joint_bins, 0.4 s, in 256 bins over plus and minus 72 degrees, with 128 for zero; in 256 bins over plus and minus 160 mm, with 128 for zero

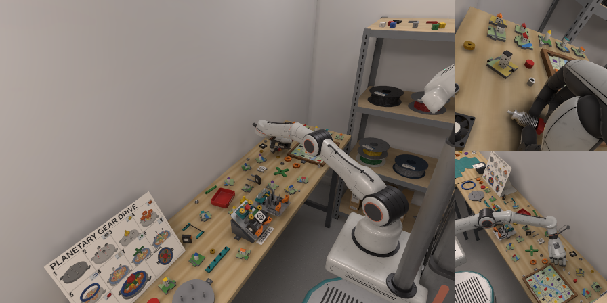R joints 24 68 42 -70 81 88, 734 -471 0, 11 -16 -98, -41 -91 10, 5, tips 25 46 154, 26 84 156, 9 62 99, -14 57 88, -30 57 79. Torso joints 504. Base. Camera 3 916 1004, 54 -65 -54, -80 -60 -8

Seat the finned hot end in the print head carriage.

128 126 128 128 129 126 0 128 128 128 128 128 128 128 128 124 127 129 124 128 129 126 128 128 128 128
